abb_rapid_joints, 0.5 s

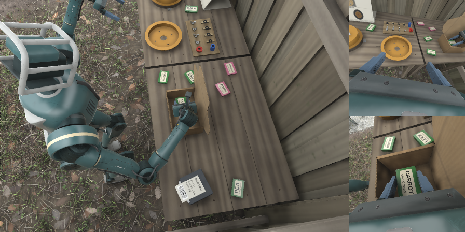R joints 47 28 -37 87 -99 78 -45, 536 -70 68, 12 71 -69, 99 -16 0, 53. L joints -3 52 56 117 -90 96 -18, 374 455 248, 74 -36 -57, -43 -90 1, 110. Torso joints 365. Base. Camera 319 -582 1171, 13 38 -92, 95 -32 0
T_ROB_R: MoveAbsJ [46.6,27.6,-37.4,87.0,-98.9,77.6,-44.8], vmax, fine, tool0;
T_ROB_R: g_MoveTo 52.8;
T_ROB_L: MoveAbsJ [-2.9,52.2,55.7,117.3,-89.9,96.2,-17.8], vmax, fine, tool0;
T_ROB_L: g_MoveTo 110.0;
Set_torso [364.5];
Set_base [0.0,0.0,0.0];

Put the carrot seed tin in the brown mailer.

T_ROB_R: MoveAbsJ [43.9,25.4,-39.5,81.9,-100.8,72.9,-49.8], vmax, fine, tool0;
T_ROB_R: g_MoveTo 45.0;
Set_base [-0.1,0.0,0.0];
